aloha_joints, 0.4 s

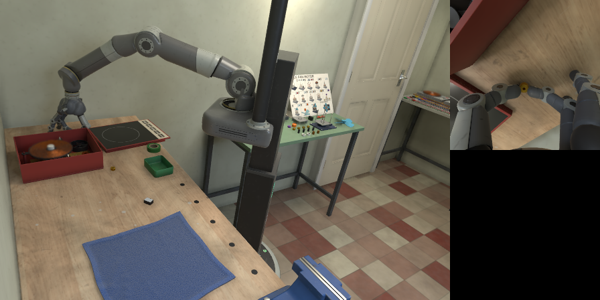R joints -14 67 -9 57 -5 62 -16, 783 127 895, 5 2 -100, 100 7 6, 11, tips 0 -20 158, 30 95 176, 0 14 160, -30 95 176. Torso joints 861. Base. Camera -201 1317 1615, 19 -87 -46, -96 -27 12
[-0.251, 1.178, -0.166, 0.999, -0.091, 1.079, -0.285, 0.07, 0.000, -0.020, 0.158, 0.030, 0.095, 0.176, 0.000, 0.014, 0.160, -0.030, 0.095, 0.176, 0.861, 0.000, 0.000, 0.000]

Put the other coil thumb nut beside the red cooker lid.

[-0.252, 1.178, -0.166, 0.999, -0.091, 1.078, -0.284, 0.05, 0.000, -0.019, 0.158, 0.030, 0.095, 0.176, 0.000, 0.014, 0.159, -0.030, 0.095, 0.176, 0.861, 0.000, 0.000, 0.000]
